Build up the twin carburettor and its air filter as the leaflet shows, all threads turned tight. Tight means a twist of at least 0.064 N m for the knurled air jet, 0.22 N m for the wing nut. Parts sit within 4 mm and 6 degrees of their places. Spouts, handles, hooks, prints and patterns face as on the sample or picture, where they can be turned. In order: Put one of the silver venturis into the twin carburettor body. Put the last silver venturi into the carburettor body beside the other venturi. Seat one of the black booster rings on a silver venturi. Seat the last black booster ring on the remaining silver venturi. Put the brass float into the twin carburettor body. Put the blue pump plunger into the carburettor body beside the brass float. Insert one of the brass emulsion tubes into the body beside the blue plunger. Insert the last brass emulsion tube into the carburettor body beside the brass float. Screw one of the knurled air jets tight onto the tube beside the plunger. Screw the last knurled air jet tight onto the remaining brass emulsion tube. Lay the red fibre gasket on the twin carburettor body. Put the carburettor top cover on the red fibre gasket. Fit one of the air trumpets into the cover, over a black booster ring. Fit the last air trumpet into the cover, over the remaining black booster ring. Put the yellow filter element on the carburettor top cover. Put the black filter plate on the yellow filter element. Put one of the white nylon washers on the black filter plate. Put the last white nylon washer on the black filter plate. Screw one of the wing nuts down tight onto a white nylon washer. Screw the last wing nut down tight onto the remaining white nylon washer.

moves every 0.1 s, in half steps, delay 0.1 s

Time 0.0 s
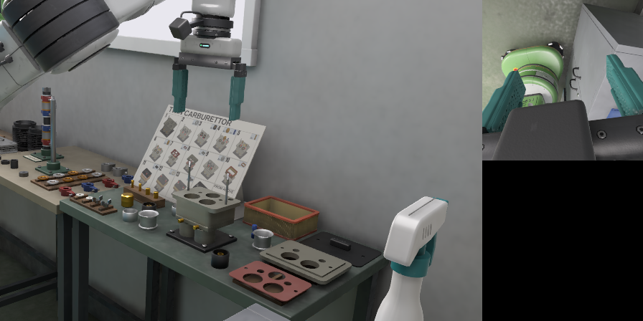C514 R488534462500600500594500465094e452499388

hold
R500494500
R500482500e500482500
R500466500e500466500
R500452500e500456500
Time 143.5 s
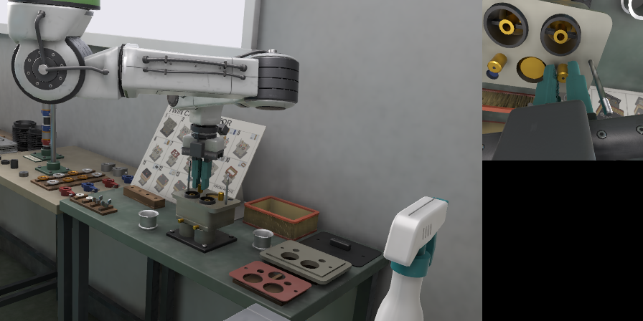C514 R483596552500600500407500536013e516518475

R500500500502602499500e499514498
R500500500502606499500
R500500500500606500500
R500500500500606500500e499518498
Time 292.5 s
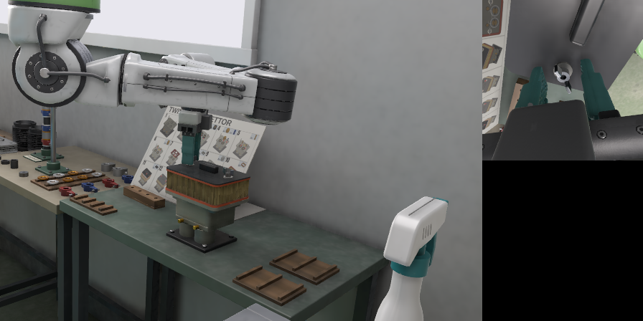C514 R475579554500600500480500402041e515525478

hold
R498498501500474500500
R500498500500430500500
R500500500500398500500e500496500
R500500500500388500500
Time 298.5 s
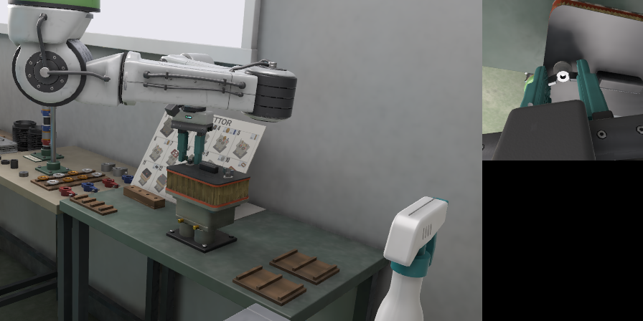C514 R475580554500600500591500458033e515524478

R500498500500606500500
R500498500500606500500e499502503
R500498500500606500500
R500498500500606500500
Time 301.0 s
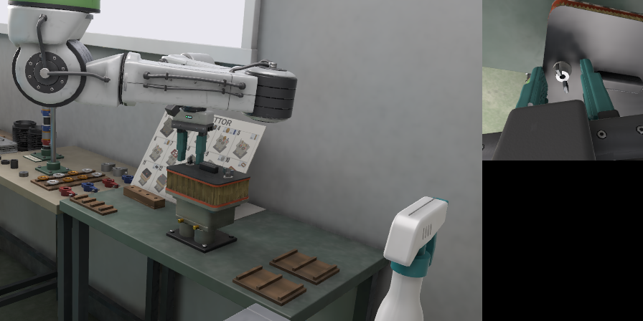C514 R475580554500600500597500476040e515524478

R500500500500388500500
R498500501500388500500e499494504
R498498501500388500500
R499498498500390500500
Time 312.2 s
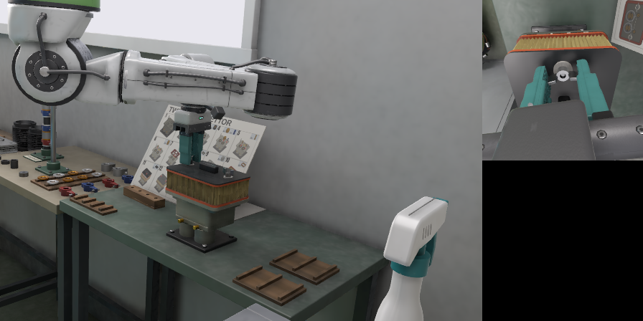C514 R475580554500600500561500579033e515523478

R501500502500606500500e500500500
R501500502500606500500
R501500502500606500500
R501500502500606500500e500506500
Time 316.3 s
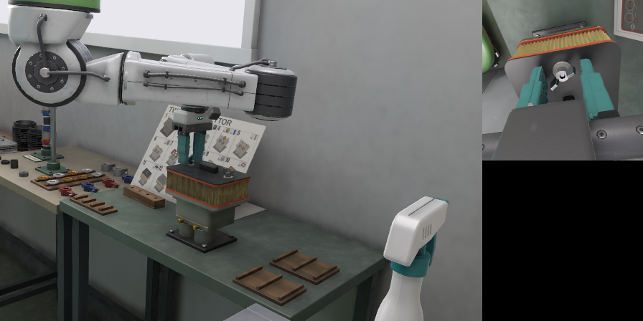C514 R475580554500600500557500582040e515523478

R499500498500378500500
R499498498500378500500
R500500500500378500500e501496497
R500500500502376499500
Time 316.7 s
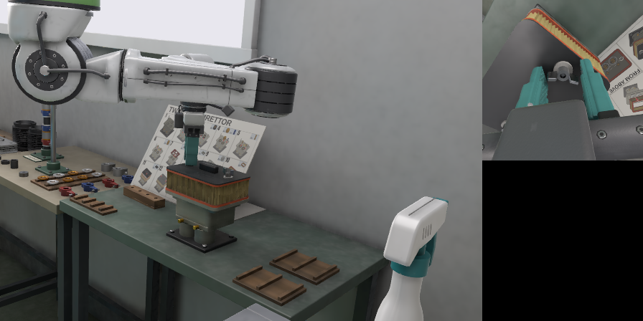C514 R475580554500600500472500596040e515522478

R500500500502380499500
R498500501500418500500
R500498500500466500500
R500498500500492500500
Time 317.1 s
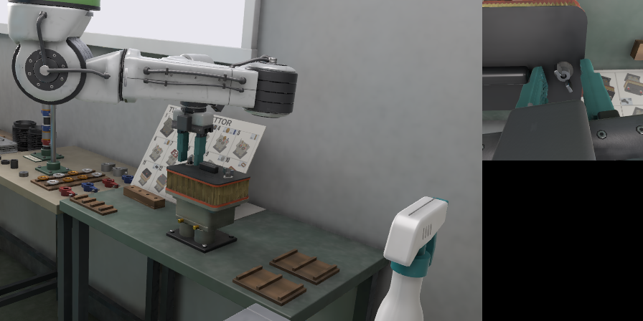C514 R475580554500600500412500548040e515522478

hold
hold
R500500500500502500469
hold
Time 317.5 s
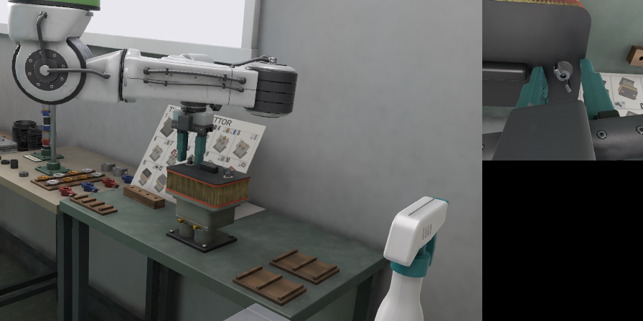C514 R475580554500600500411500545040e515522478

hold
hold
hold
hold
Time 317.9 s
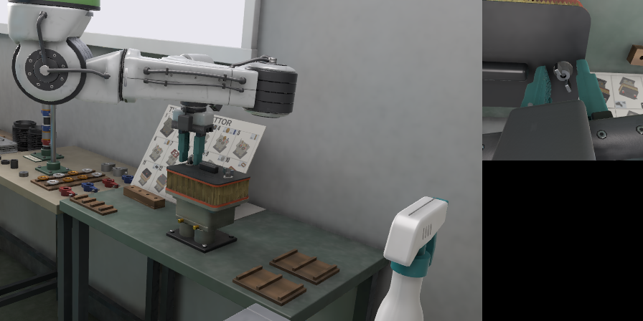C514 R475580554500600500411500545023e515522478

hold
hold
hold
hold
R499498498500516500490
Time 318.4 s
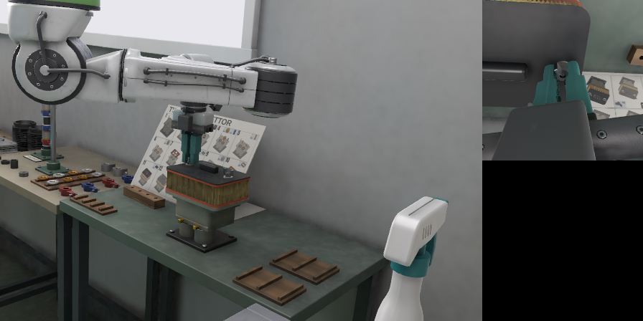C514 R475580555500600500411500545013e515522478

R499498498500558500500e501494497
R499500498500594500500
R499498498500608500500
R499498498498612501500e500502500
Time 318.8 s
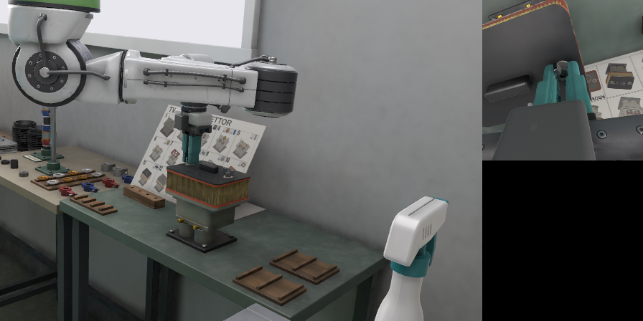C514 R475580554500600501441500581013e515522478

R497498499498612501500
R497500499500612500500e501498502
R498500501500610500500
R498500501500610500500
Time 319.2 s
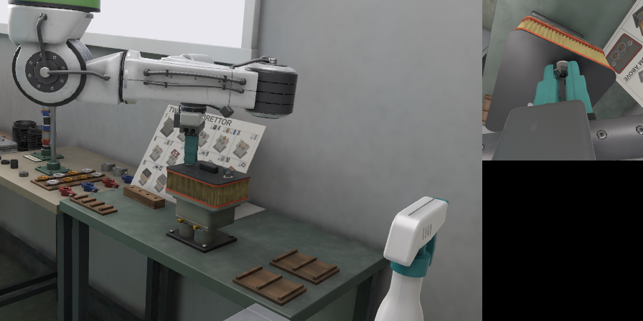C514 R475580554500600500527500596012e515523478

R498500501500612500500
R498498501500612500500e500500500
R499498503500612500500
R499500503502612499500e500500500
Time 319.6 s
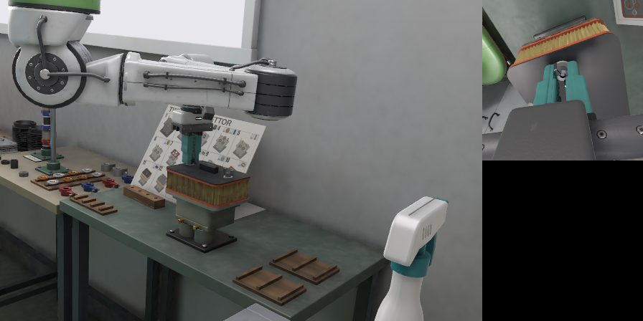C514 R475580554500600499583500555013e515523478

R499500503502612499500
R501500502502610499500
R501498502502610499500e500502500
R501498504502612499500
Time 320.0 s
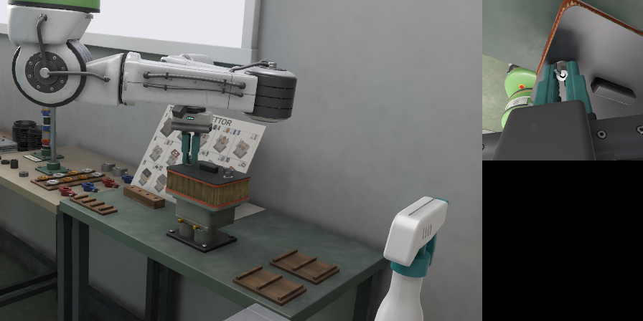C514 R475580554500600499595500468013e515524478

R501498504502612499500
R501498504502612499500e501504496
R503498503502612499500
R503498501502612499500e501502496
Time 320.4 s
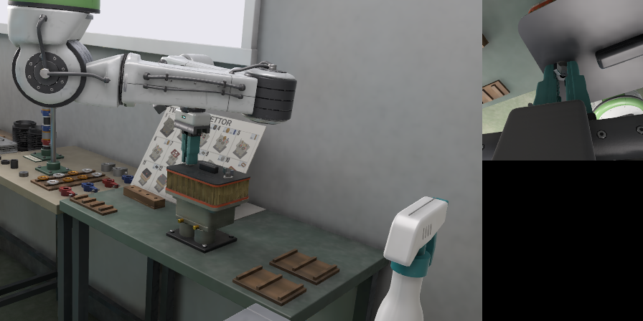C514 R474580554500600499551500414012e515525478

R503498501500612500500
R503498501500594500500
R503498501499554498500
hold
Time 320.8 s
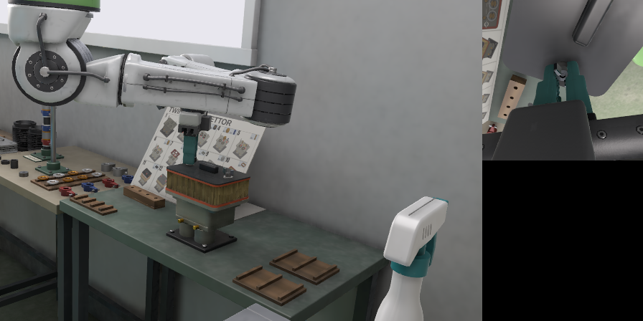C514 R474580554499600500483500401013e515526478

hold
hold
R504498501502500499528
hold
hold
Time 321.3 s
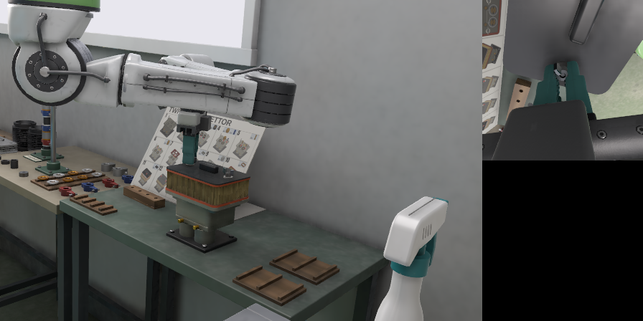C514 R474580554499600500479500402013e515527478

hold
hold
R499500498
hold
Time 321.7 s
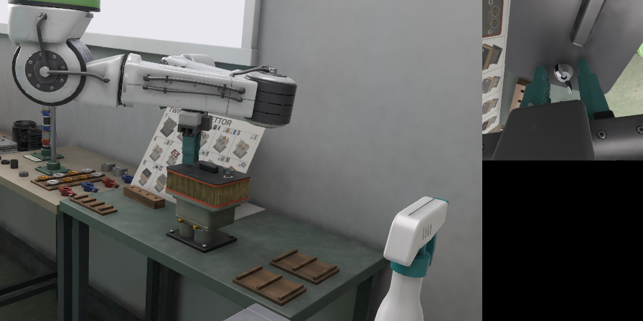C514 R475580554500600500479500402038e515527478

hold
R500500500500482500500
R500500500500440500500e499490504
R500498500500404500500
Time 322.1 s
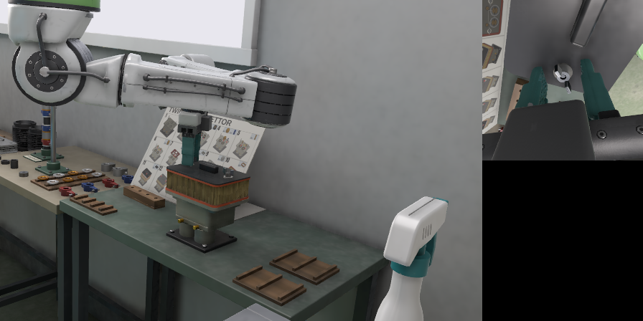C514 R475580554500600500490500401041e515526478

R500498500500388500500
R500498500500386500500e500492500
R498500501499386498500
R500500500499386498500
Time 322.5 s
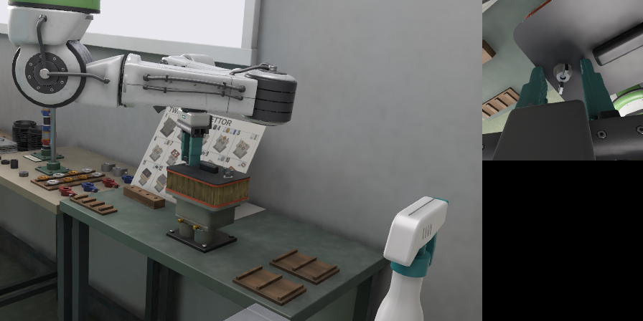C514 R475580554500600500564500423041e515524478

R500500500500384500500
R500498500500386500500e501492497
R499498498500386500500
R500500500500386500500
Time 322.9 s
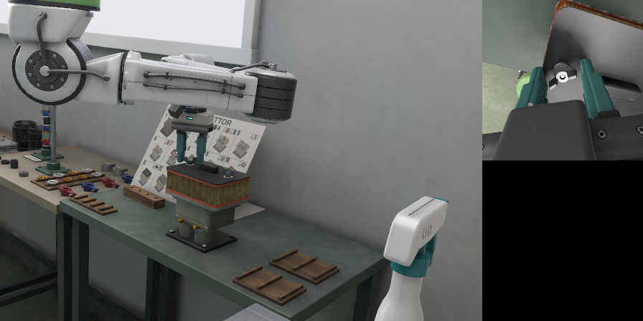C514 R475580554500600500599500485041e515524478

R500500500500386500500
R500500500500386500500e499492504
R499500498500384500500
R500498500500384500500
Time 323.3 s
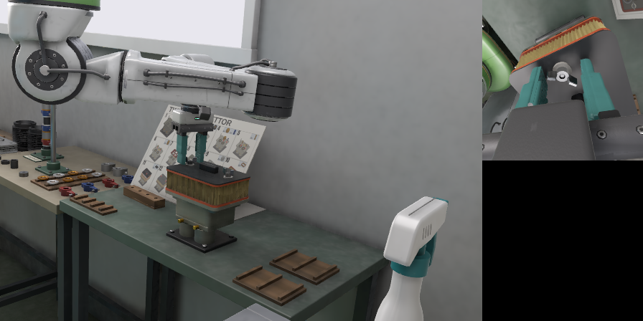C514 R475580554500600500577500563041e515523478

R500496500500386500500e501492497
R500500500500386500500
R500500500500386500500
R500500500500386500500e501496497
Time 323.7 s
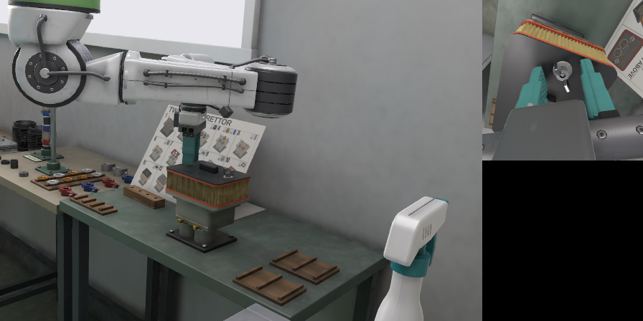C514 R475580554500600500505500600041e515522478

R500500500502386499500
R499500498502386499500
R497500499500386500500e501494497
R500498500500386500500
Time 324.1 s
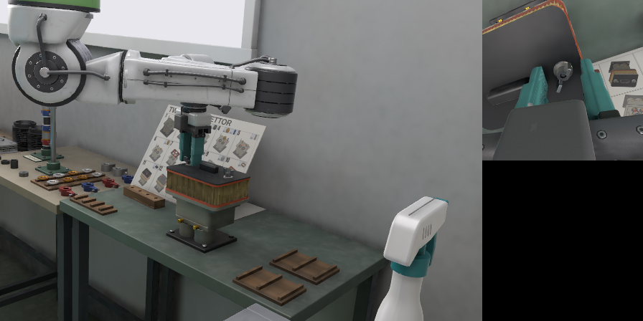C514 R475580554500600500430500571041e515522478

R500498500500384500500
R500500500500402500500e501496497
R500500500500446500500
R500498500500482500500
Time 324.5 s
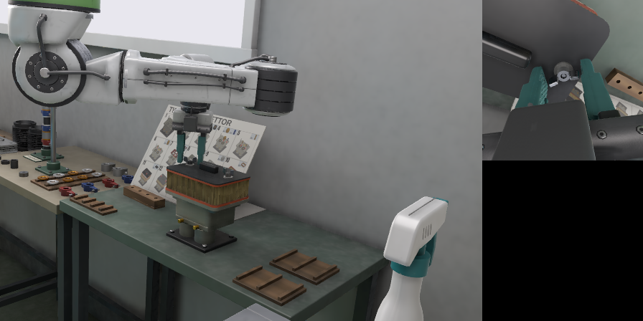C514 R475580554500600500400500500041e515521478

R500498500
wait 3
R500500500500500500486
hold
hold
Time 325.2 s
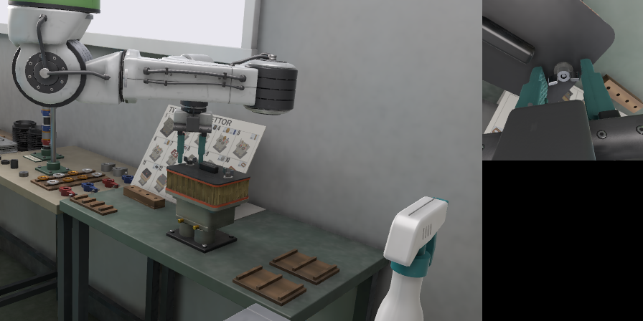C514 R475580554500600500400500492041e515521478

hold
hold
hold
R500498500500516500500
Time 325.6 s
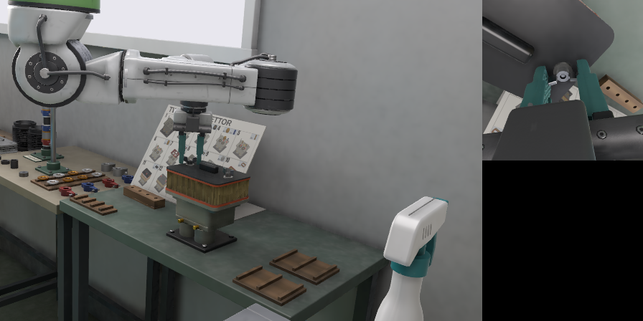C514 R475580554499600500400499492033e515521478

R500498500500554500500
R500498500499584498490
R500498500499598498500e501500497
R500498500500600500500
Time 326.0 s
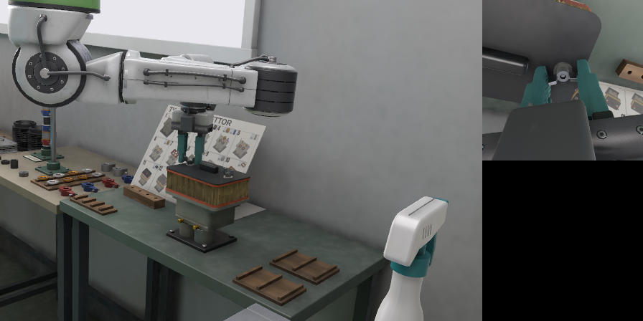C514 R475580554500600500406500534033e515522478

R500498500500600500500e501498497
R500498500500600500500
R500498500500600500500
R500498500500600500500e500502500
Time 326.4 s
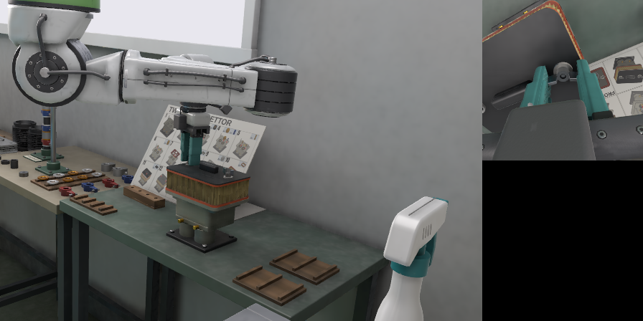C514 R475580554500600500452500588033e515522478

R500498500500600500500
R500498500500600500500
R500498500500600500500e500502500
R500498500500600500500
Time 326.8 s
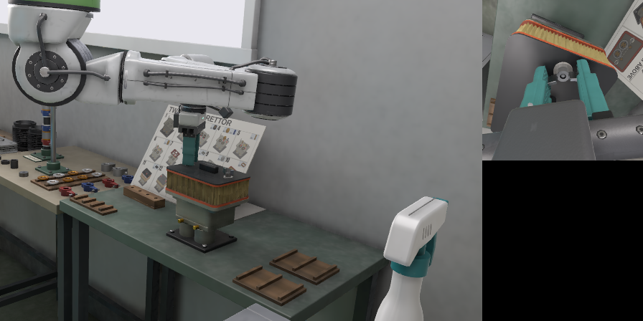C514 R475580554500600500523500597033e515523478

R500498500500600500500e500500500
R500498500500600500500
R500498500500600500500e500500500
R500498500500586500500
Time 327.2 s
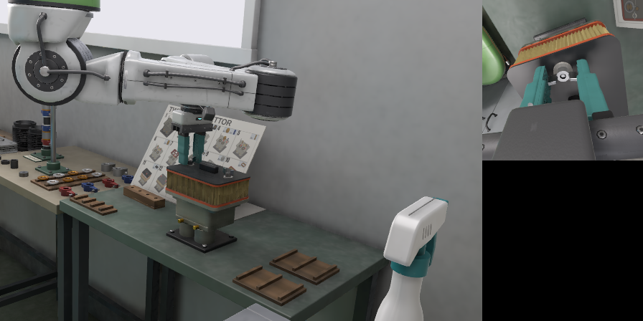C514 R475580554500600500582500558033e515524478

R500498500500548500500
R500498500500516500500
hold
hold
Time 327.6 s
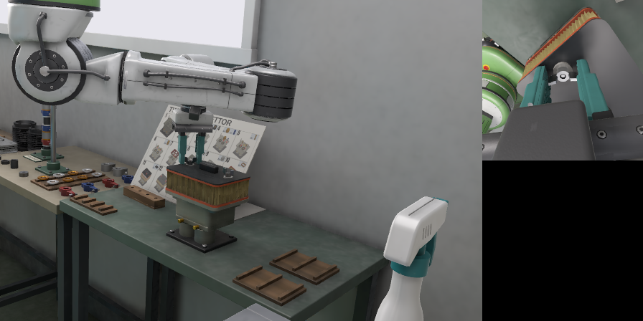C514 R475580554500600500595500530033e515524478

R500498500500500500510
R500498500500500500507
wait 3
R500500500
R500500500500482500500
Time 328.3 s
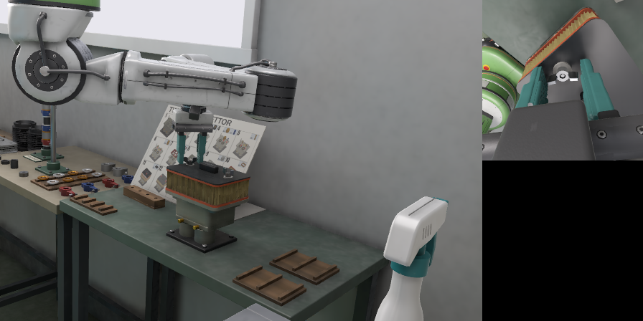C514 R475580554500600500595500530040e515524478

R500500500500436500500
R500500500500398500500e500494500
R500500500500382500500
R500498500499378498500
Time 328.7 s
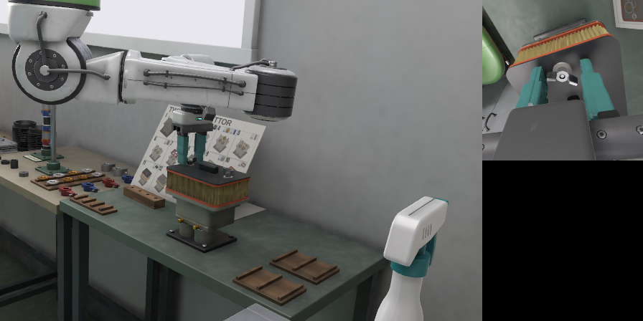C514 R475580554500600500568500573040e515524478

R500500500499378498500e501492502
R500500500500396500500
R499498498500442500500
hold
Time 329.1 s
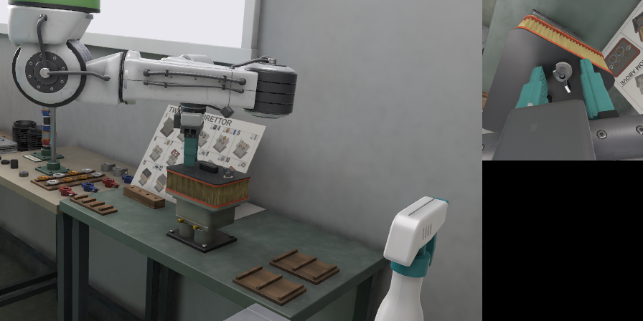C514 R475580554500600500497500600040e515522478

hold
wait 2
R500500500500500500460
hold
hold
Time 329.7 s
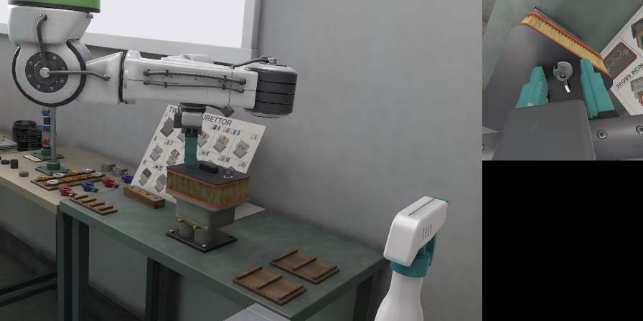C514 R475580554500600500494500600037e515522478

hold
hold
hold
hold
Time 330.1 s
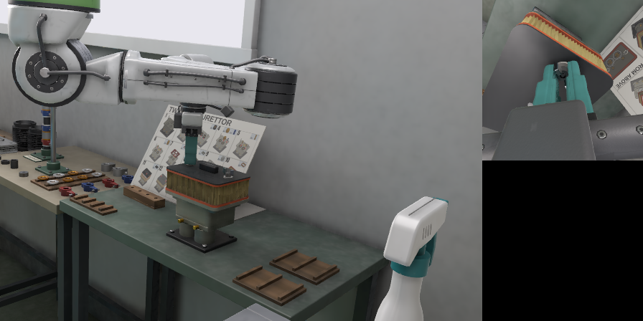C514 R475580554500600500494500600013e515522478

hold
R500500500500502500500
R500500500500526500500
R500500500500556500500
R500500500500576500500e500502500
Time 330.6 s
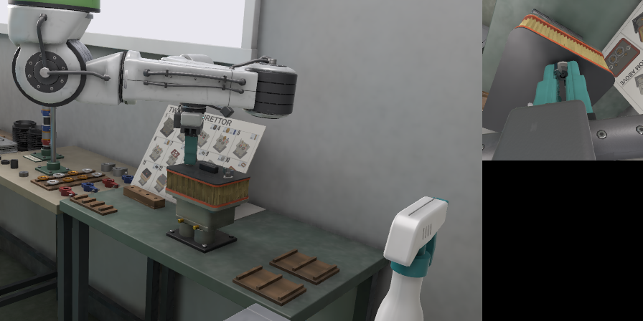C514 R475580554500600500513500599013e515523478

R500500500500580500500
R500500500500580500500e501498497
R500500500500580500500
R500500500500572500500
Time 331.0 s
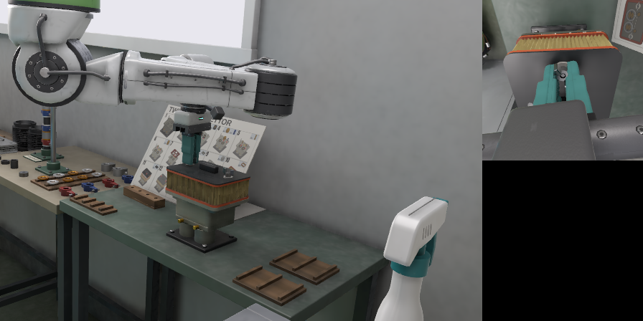C514 R475580554500600499566500576013e515523478

R501500502500562500500
R501500502502540499500
R501500502502518499500
hold
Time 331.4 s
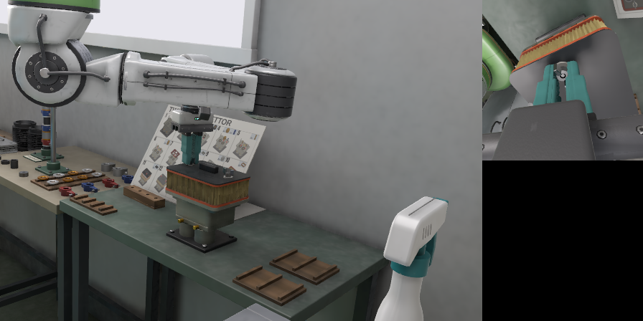C514 R475580554500600499584500554013e515524478

hold
R501500502500502500528
hold
hold
hold
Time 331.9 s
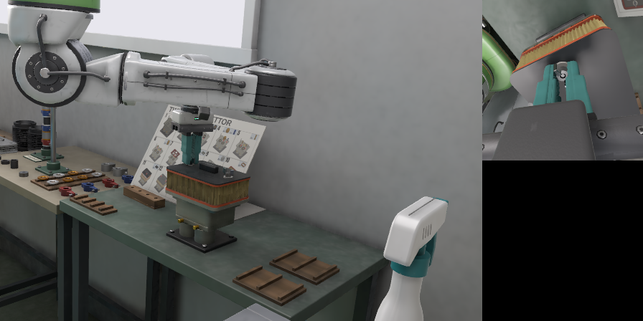C514 R475580554500600499585501553014e515524479

hold
hold
hold
hold
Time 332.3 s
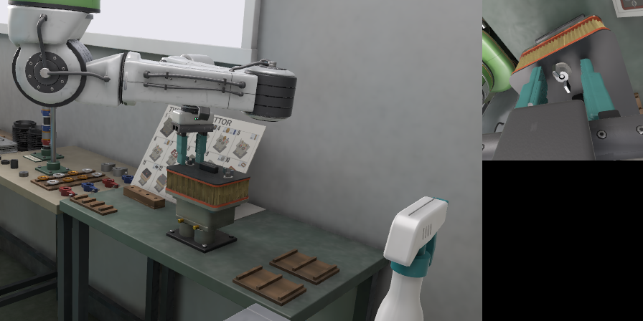C514 R475580554500600499585500553041e515524479

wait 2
R499476498
R497452497e502466499
R487436485
R476436472
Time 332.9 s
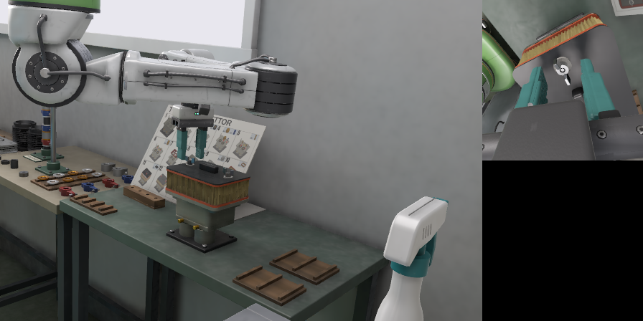C514 R474574554500600500585500553041e515518478

R463446457
R457460449
R460472454500500500500e502474480
R470480465
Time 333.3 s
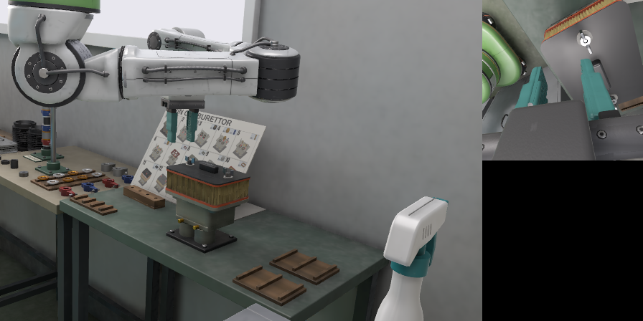C514 R468564546500600500585500553041e516514475

R481488481
R491496492
hold
R499500498
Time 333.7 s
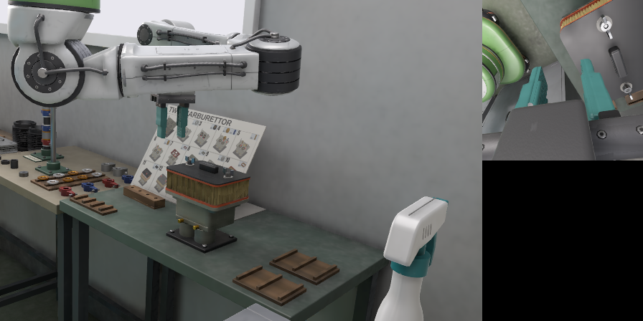C514 R464562541500600500585500553041e516511473

hold
hold
hold
hold
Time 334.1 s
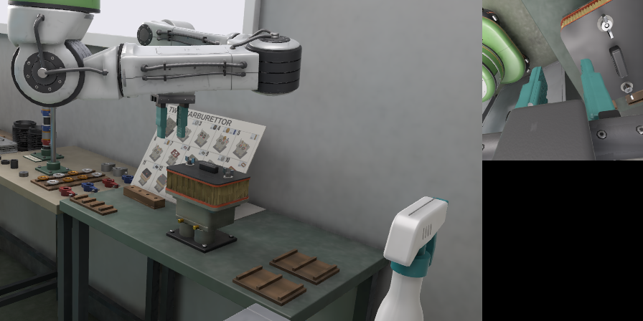C514 R463562541500600500585500553041e516511473

hold
hold
hold
hold
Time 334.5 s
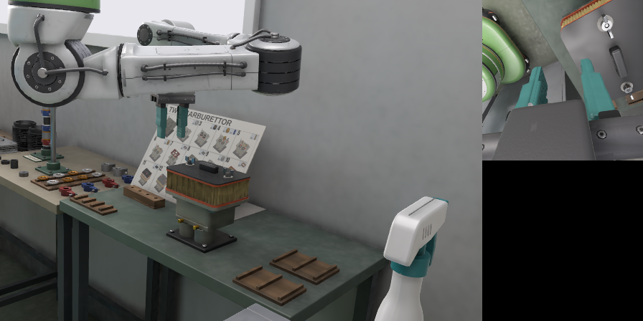C514 R463562541500600500585500553041e516511473

done
